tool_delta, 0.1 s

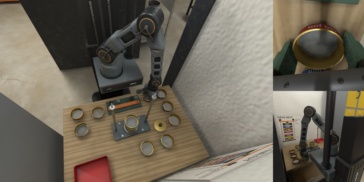R 149 782 499, -9 99 -5, -54 0 84, 81. Base. Camera 807, 6 82 57, 100 -8 0

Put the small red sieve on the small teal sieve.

R501500493500500500491
